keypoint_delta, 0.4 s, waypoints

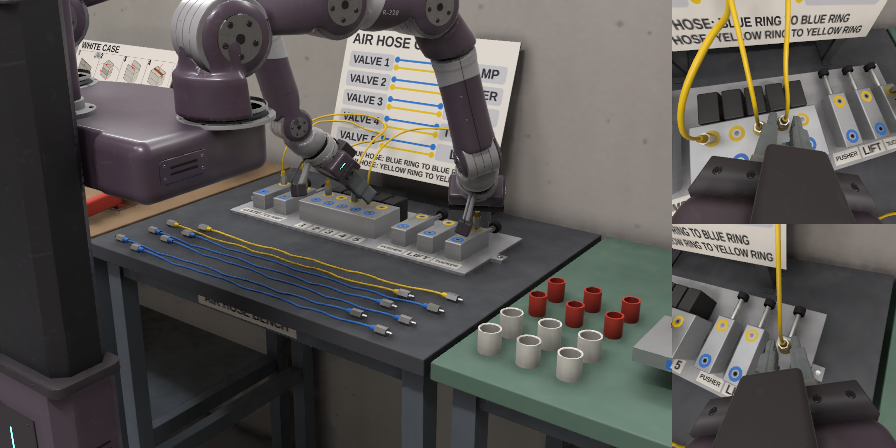R 246 553 1522, 12 73 68, 98 1 -19, 20. L 44 544 1661, 61 72 34, 50 -1 -87, 20. Base. Camera 621, -1 34 94, 100 2 0

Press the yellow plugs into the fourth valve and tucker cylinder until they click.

R504482513499499499499499499 L511481507499501499499502499 B500500500
